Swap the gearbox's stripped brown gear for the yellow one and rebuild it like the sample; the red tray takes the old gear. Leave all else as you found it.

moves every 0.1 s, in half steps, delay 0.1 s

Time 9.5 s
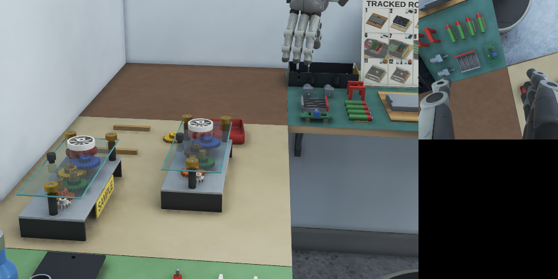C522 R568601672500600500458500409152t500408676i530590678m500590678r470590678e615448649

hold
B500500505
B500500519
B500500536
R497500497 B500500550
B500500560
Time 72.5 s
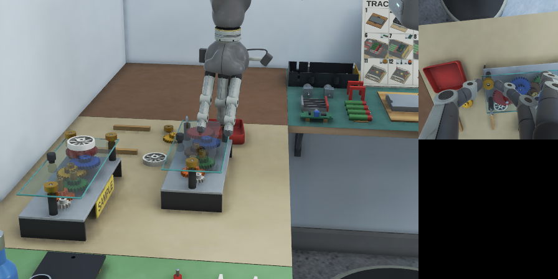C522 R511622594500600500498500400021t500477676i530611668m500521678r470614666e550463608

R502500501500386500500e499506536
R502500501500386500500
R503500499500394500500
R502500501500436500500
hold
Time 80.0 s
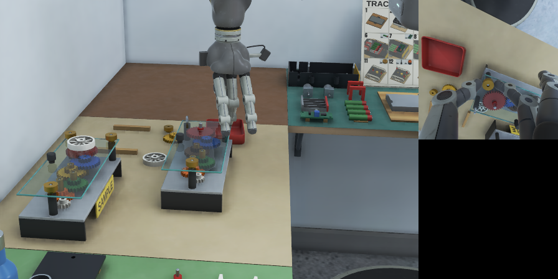C522 R511622594500600500513500401026t500474676i530609669m500523678r470609669e550464610

R498498499500616500500i500507496r500506496
R500500500500614500500i500511492m500501500r500511492
R500500500500614500500t500500499i500512491r500512491
R500500500500616500500i500506495r500510492
R500500500500614500500i500507494r500506495
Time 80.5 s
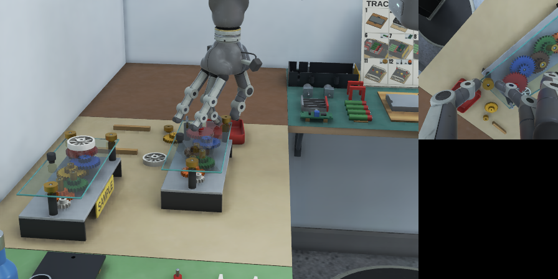C522 R510622594500600500416500445029t500472676i530617664m500525678r470619661e551463598

R502500501500614500500i500508493r500504497
R499500502500614500500i500505496
R499500502500614500500i500504496
R500500500500614500500i500501499
R503500499500616500500
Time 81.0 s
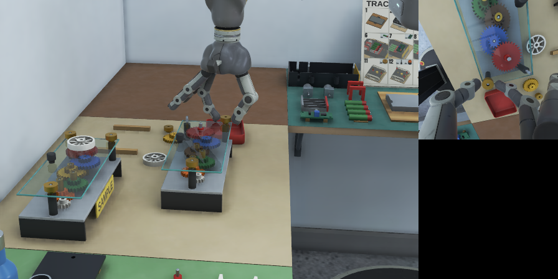C522 R510622594500600500414500551029t500472676i530624657m500525678r470625657e552463587

R503500499500614500500
R500500500500614500500
R500500500500614500500e508518439
R500500500500614500500
R502500501500614500500
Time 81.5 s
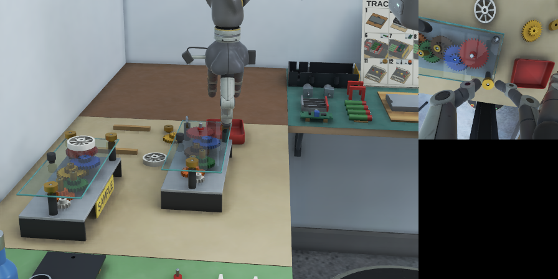C522 R511622594500600500508500600029t500472676i530625657m500525678r470625657e553467572

R500500500502614501500
R500500500502614501500
R501500498500606500500
R500500500500564500500
R499500502500522500500
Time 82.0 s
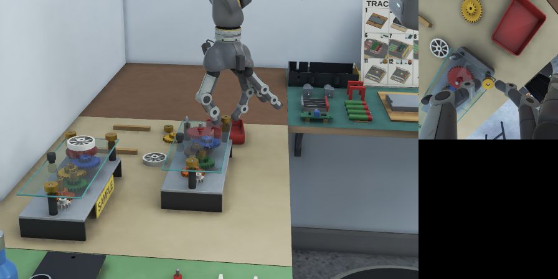C522 R511622594500600500590500543029t500472676i530625657m500525678r470625657e556474556

hold
hold
R503500499500496500500t500503500m500496500
R502500501500492500500t500504500
R500500500500480500500m500496500
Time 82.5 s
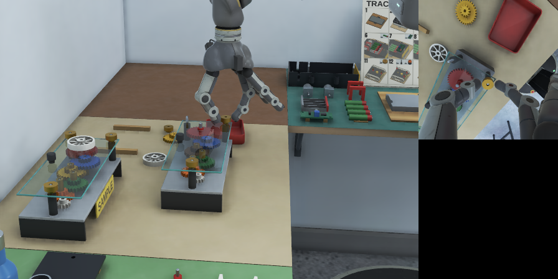C522 R511622594500600500591500541027t500473676i530625657m500523678r470625657e557474555

R500500500500462500500t500501500m500496500
R499500502500430500500t500499500m500499500
R499500502500400500500t500502500i500498502m500496499r500499501
R499500502500388500500t500503499i500495504m500496498r500496504
R500500500500386500500t500504499i500493506m500495498r500494505
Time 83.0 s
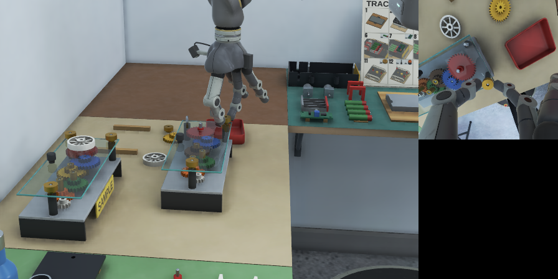C522 R511622594500600500549500587023t500475676i530624658m500521678r470624658e555470563

R500498500500386500500i500494505r500493505
R500498500500386500500i500493506r500495504
R500498500500386500500r500493505
R500500500500386500500i500496503r500492506
R500500500500388500500i500500499r500494504
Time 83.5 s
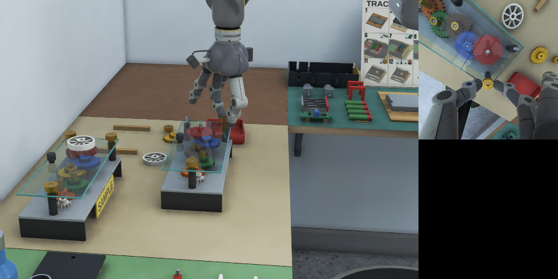C522 R511622594500600500434499575022t500475676i530614666m500521678r470613666e552464581

R500498500498388499500i500501499r500496503
R501498498498386499500i500499500r500497501
R501500498500386500500i500495503r500498501
R501500498500388500500
R501498498500388500500i500496503
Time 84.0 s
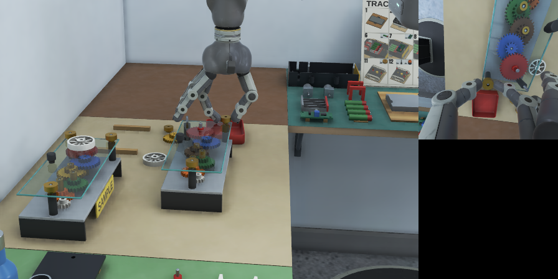C522 R510622594500600500401500486022t500476676i530611667m500521678r470608669e551463591

R502498501500386500500
R501500503500386500500
R502500501500386500500
R502500501500386500500
R502500501500388500500
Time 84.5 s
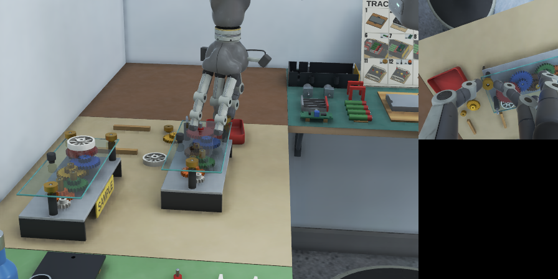C522 R511622594500600500479500402022t500476675i530608669m500521678r470608669e551463606

R500500500500388500500e498506533
R500500500500386500500
R500500500502394501500
R500500500500436500500
R500500500500480500500
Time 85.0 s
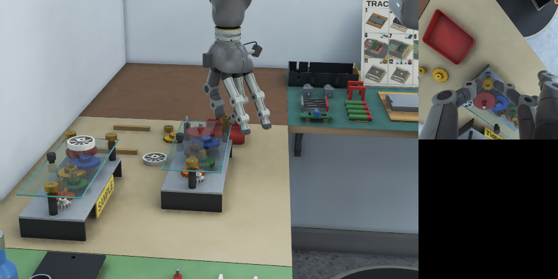C522 R511622594500600500564500424022t500476675i530608670m500521677r470608669e550464613

hold
R500500500
Rm500497499
R500500500500512500500t500501500m500499500
R500500500500530500500t500499500m500501500
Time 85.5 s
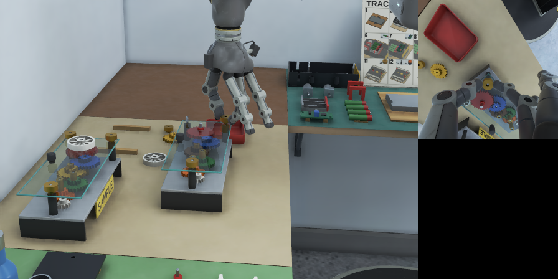C522 R511622594500600500566500425022t500476675i530608670m500521678r470608669e550464615

R500500500500566500500t500497500m500502500
R500500500500598500500t500498500
R500500500500614500500
R500500500500616500500
R500500500500616500500i500507495m500502500r500507495
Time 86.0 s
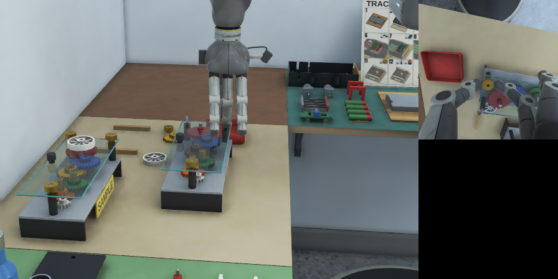C522 R511622594500600500480500402026t500473676i530608670m500523678r470608669e550463605

R500500500500616500500i500509494r500509494
R500500500500614500500i500509493r500509494
R499498502500614500500i500508494r500508494
R499498502500614500500i500505495r500507494
R500500500500614500500t500499500i500507494r500506495
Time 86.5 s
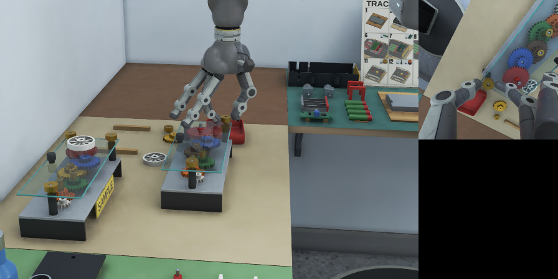C522 R510622594500600500407500464028t500473676i530617664m500525678r470619662e551462596

R500500500500614500500i500505496
R500500500500614500500i500503497r500502498
R500500500500616500500i500505496r500501499e506508449
R502500501500614500500
R503500499500614500500
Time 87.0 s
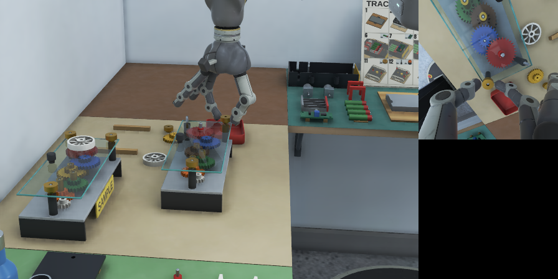C522 R510622594500600500427500569029t500473676i530623659m500525678r470624657e552464584

R502500501500614500500
R500502500500614500500
R500500500500614500500
R500500500502614501500
R500500500502614501500
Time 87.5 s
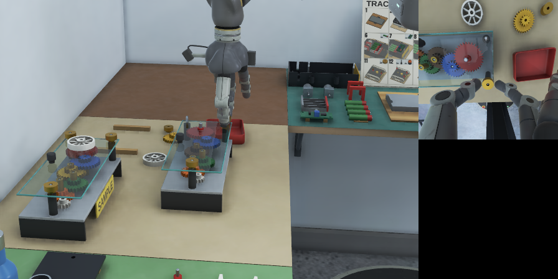C522 R511622594500600499530500596029t500473676i530624657m500525678r470624657e554467569

R503502499500614500500
R500500500500606500500
R500500500500564500500
R500500500500522500500
hold
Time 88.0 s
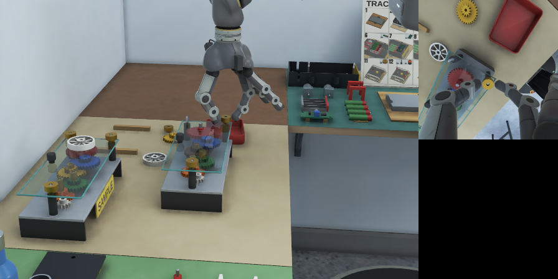C522 R511622594500600500591500541029t500473676i530625657m500525678r470624657e557474556

hold
R500500500500496500500t500504500m500497500
R500500500500492500500t500505500m500496500
R500500500500480500500
R500500500500462500500t500499500m500496500
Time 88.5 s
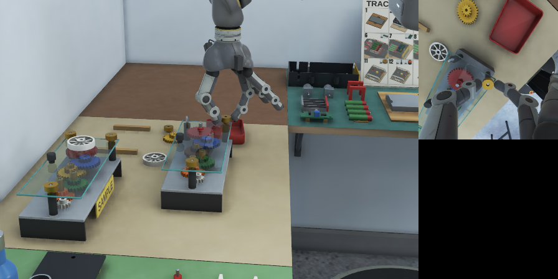C522 R511622594500600500588500547023t500475676i530625657m500522678r470624657e556474557

R502500501500428500500t500501500m500499500
R502500501500400500500t500503499i500496503m500495499r500496504
R499498502500388500500t500505499i500493506m500496499r500493506
R499498502500386500500i500493506r500493506
R500498500500386500500t500505499i500492506m500496499r500494505
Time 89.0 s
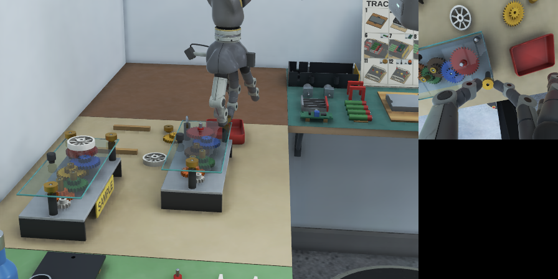C522 R511622594500600500527500596022t500476676i530620661m500521678r470620661e555469566

R500498500500386500500i500493505r500493505
R500500500500386500500t500504499m500495498
R500500500500386500500i500494504
R500498500500386500500r500496503
R500500500498388499500r500496503
